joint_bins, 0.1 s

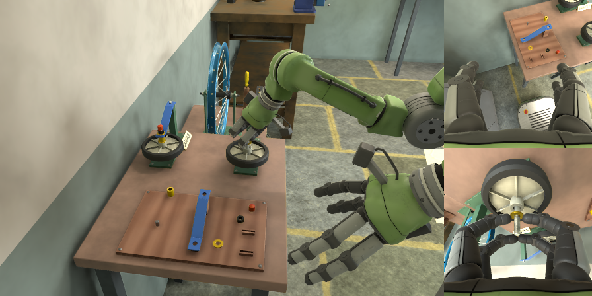R joints 3 -19 31 102 21 -105 -34, 498 -270 848, 43 -23 -87, 47 88 0, 16, tips 18 -17 131, 18 15 131, -18 7 129, -18 -8 129. L joints -14 -64 33 143 22 -78 108, 341 134 957, 69 -17 -70, -28 -96 -5, 126, tips 18 74 147, 18 -74 147, -18 -74 147, -18 74 147. Torso joints 705. Base. Camera 420 490 1333, 14 -82 -56, -99 -17 -1

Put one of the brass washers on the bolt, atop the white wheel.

128 128 127 127 127 131 127 2 128 126 128 128 130 129 128 128 128 128 128 128 128 128 128 128 128 128 128 255 128 128 128 128 128 128 128 128 128 128 128 128 128 128 128 128
